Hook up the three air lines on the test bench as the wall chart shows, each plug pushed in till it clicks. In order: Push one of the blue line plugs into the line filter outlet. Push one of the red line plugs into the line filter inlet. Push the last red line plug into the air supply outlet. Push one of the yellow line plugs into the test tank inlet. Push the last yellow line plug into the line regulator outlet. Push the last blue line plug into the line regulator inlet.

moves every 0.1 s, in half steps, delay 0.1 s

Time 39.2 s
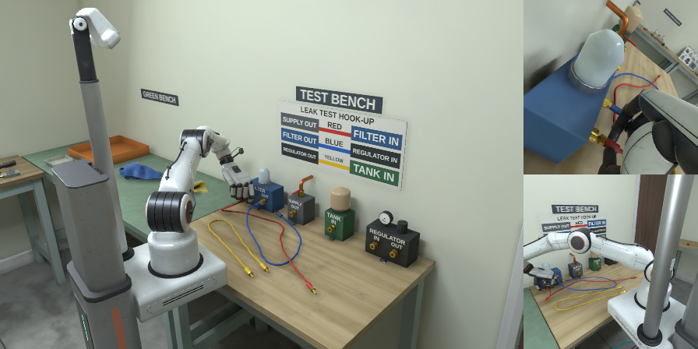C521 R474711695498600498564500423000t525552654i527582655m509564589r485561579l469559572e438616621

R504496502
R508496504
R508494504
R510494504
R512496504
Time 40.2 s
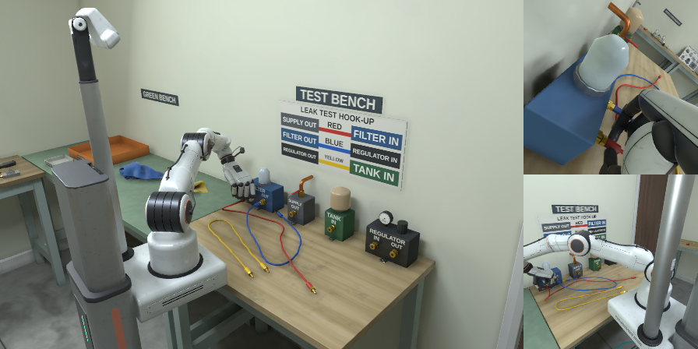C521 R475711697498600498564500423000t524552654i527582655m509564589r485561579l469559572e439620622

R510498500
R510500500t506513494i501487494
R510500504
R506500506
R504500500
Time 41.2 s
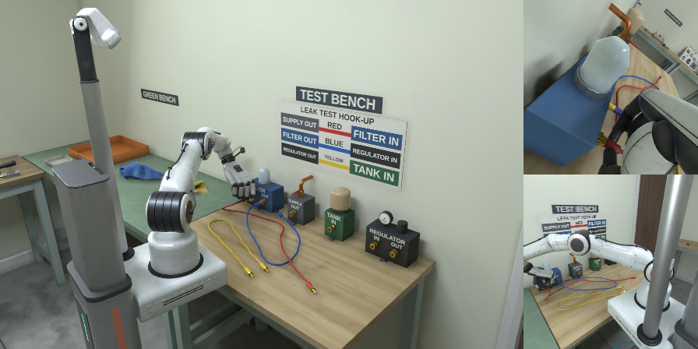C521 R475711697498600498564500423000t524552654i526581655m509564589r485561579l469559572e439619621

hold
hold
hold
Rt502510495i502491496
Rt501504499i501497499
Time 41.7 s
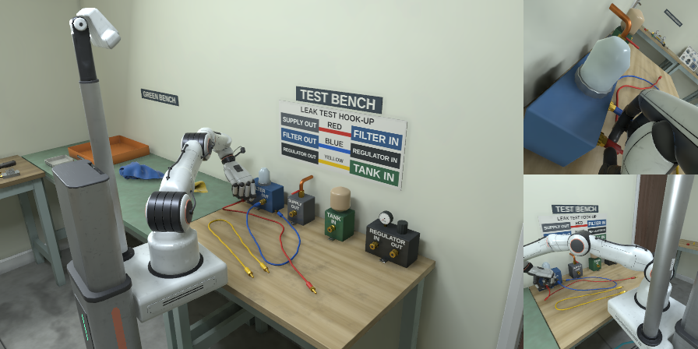C521 R476711697498600498564500423000t524552654i526582655m509564589r485561579l469559572e439619622

Rt500499500i500501500
Rt500499500
Rt500498500i499501500
Rt500498500i499502500
Rt500494500i499506500m500499502r500499502l500499502
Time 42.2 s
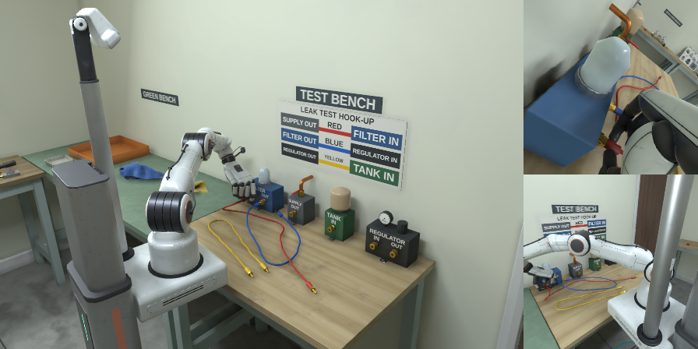C521 R476711697498600498564500423004t524549654i525584655m509564589r485561579l469559572e439619621

Rt501492500i499507500m500499508r501496504l500499504
Rt500495500i499505501m500499508r500498508l500498504
Rt500498500m500500509r500499506l501498508
Rm500499508r500500504
Rm500498506r500500503l500501504
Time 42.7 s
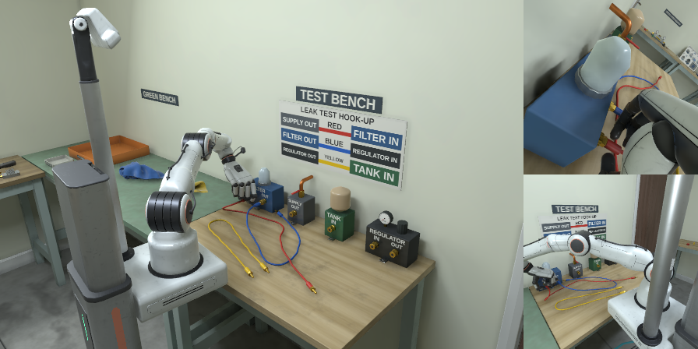C521 R476711697498600498564500423013t524542654i524591656m509562601r486558588l469556581e439619622

Rm500500503r500500503l501500502
Rm500500502r500500503
Rr500500503l501499501
Rr500500503l500499501
hold
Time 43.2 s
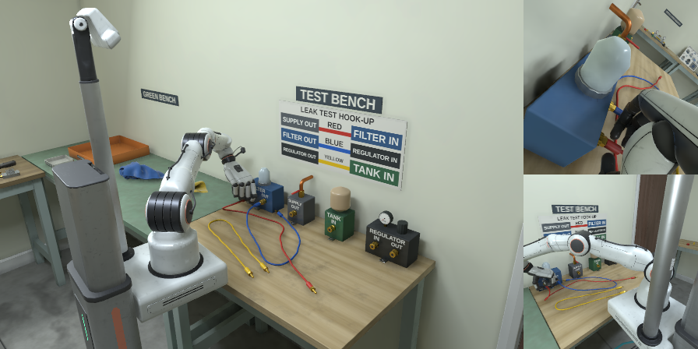C521 R476711697498600498564500423013t524542654i524591656m509561605r486557593l470556584e439619622

hold
hold
hold
hold
hold
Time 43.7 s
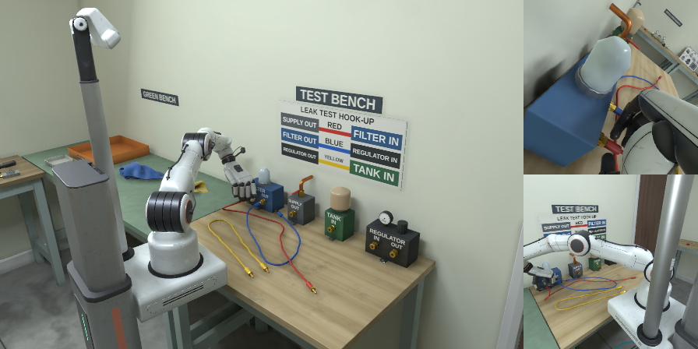C521 R476711697498600498564500423013t524542654i524591656m509561605r486557594l469555584e439619622

hold
hold
hold
hold
hold
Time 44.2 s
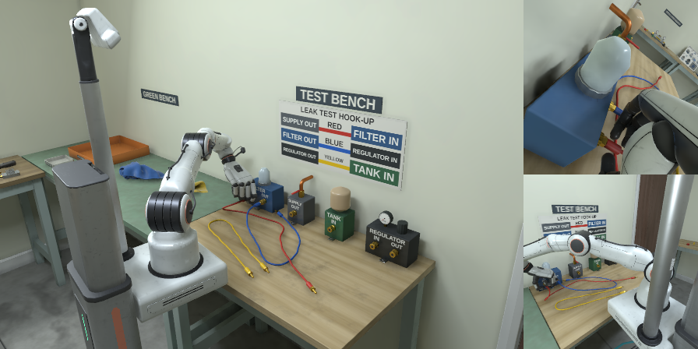C521 R476711697498600498564500423013t524542654i524591656m509561605r486557594l469555584e439619622

hold
hold
hold
hold
hold
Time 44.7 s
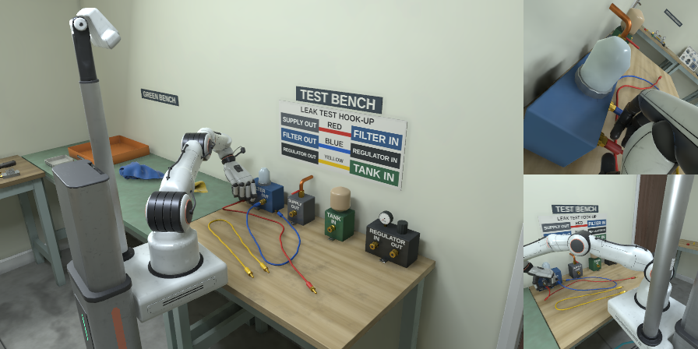C521 R476711697498600498564500423013t524542654i524591656m509561605r486557594l469555584e439619622

hold
hold
hold
hold
hold
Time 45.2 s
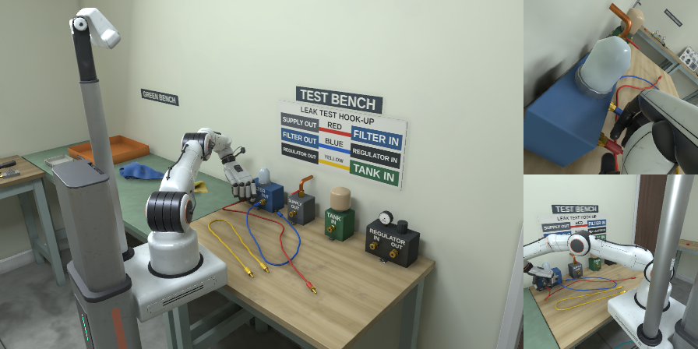C521 R476711697498600498564500423013t524542654i524591656m509561605r486557594l469555584e439619622

hold
hold
hold
hold
hold
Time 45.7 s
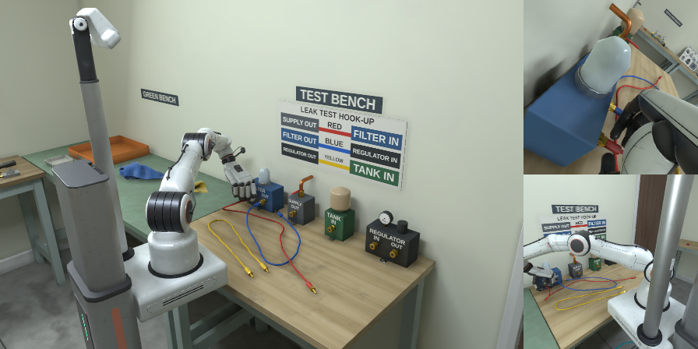C521 R476711697498600498564500423013t524542654i524591656m509561605r486557594l469555584e439619622

hold
hold
hold
hold
hold
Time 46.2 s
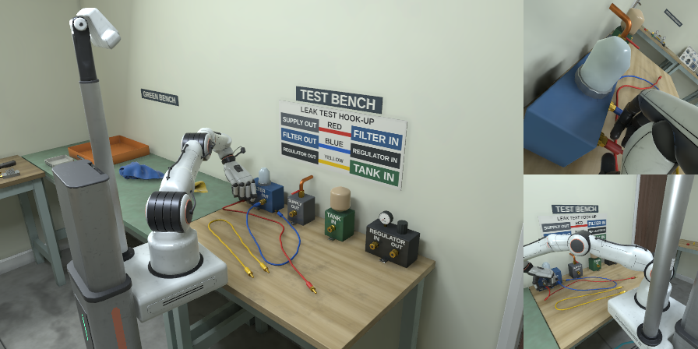C521 R476711697498600498564500423013t524542654i524591656m509561605r486557594l469555584e439619622

hold
hold
hold
hold
hold
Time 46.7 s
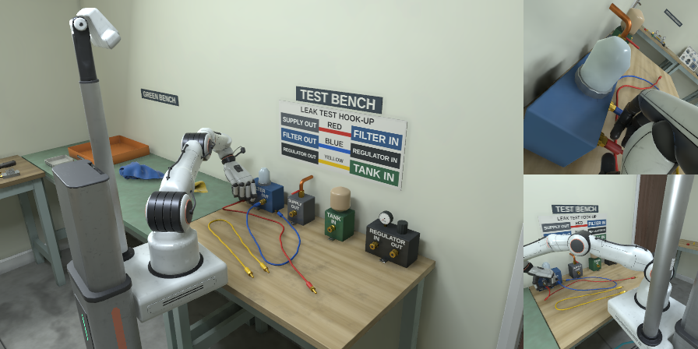C521 R476711697498600498564500423013t524542654i524591656m509561605r486557594l469555584e439619622

hold
hold
hold
hold
hold
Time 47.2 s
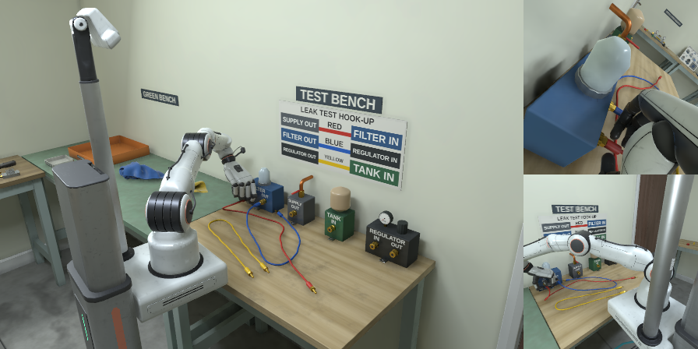C521 R476711697498600498564500423013t524542654i524591656m509561605r486557594l469555584e439619622

hold
hold
hold
hold
hold
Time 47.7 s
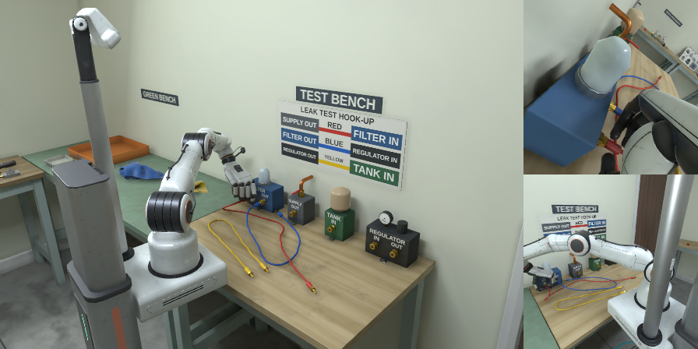C521 R476711697498600498564500423013t524542654i524591656m509561605r486557594l469555584e439619622

hold
hold
hold
hold
hold
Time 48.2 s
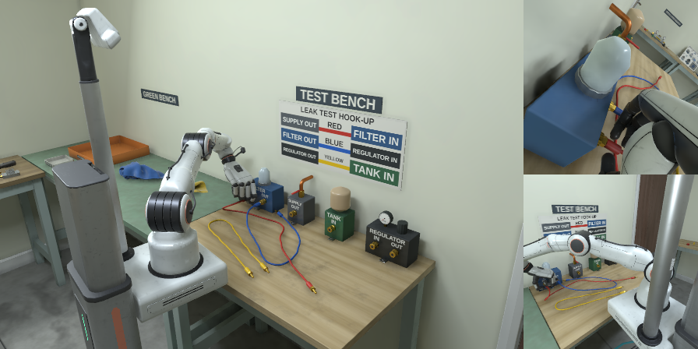C521 R476711697498600498564500423013t524542654i524591656m509561605r486557594l469555584e439619622

hold
hold
hold
hold
hold
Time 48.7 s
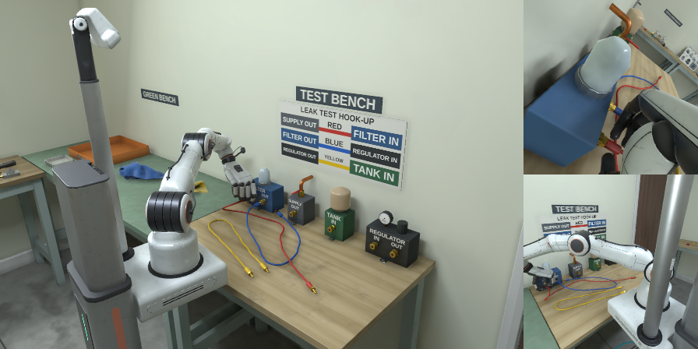C521 R476711697498600498564500423013t524542654i524591656m509561605r486557594l469555584e439619622

hold
hold
hold
hold
hold
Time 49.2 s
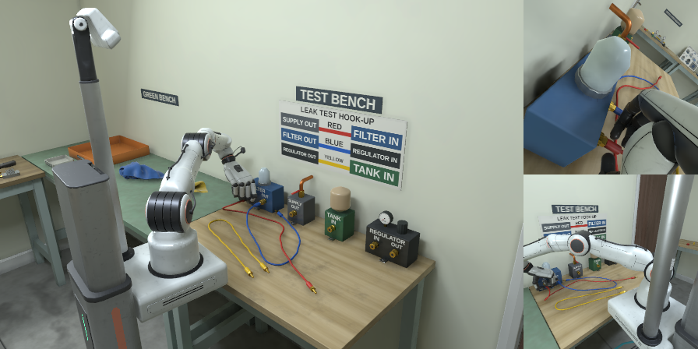C521 R476711697498600498564500423013t524542654i524591656m509561605r486557594l469555584e439619622

hold
hold
hold
hold
hold
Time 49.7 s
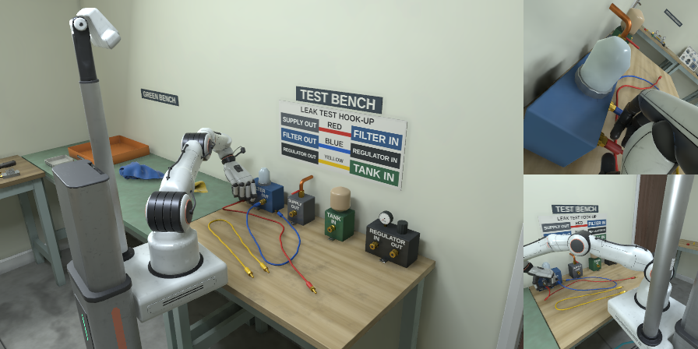C521 R476711697498600498564500423013t524542654i524591656m509561605r486557594l469555584e439619622

hold
hold
hold
hold
hold
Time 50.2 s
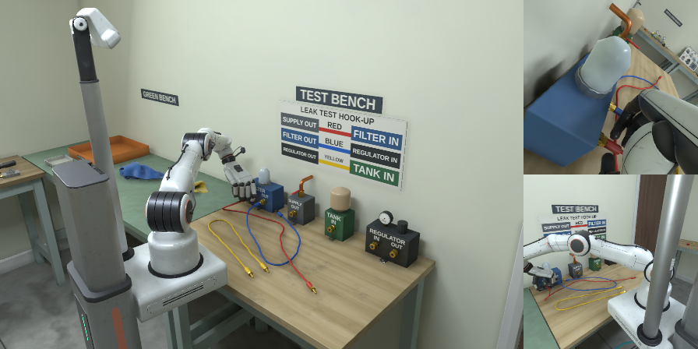C521 R476711697498600498564500423013t524542654i524591656m509561605r486557594l469555584e439619622

hold
hold
hold
hold
hold
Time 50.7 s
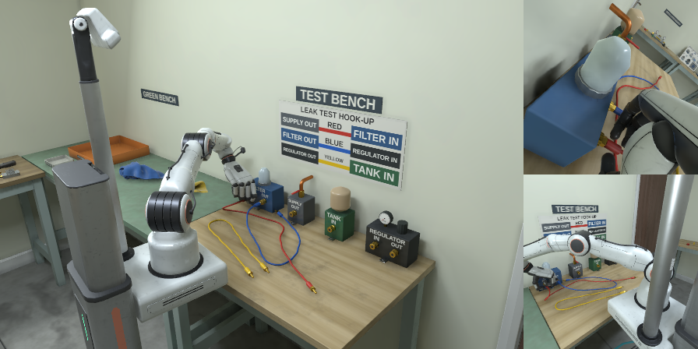C521 R476711697498600498564500423013t524542654i524591656m509561605r486557594l469555584e439619622

hold
hold
hold
hold
hold
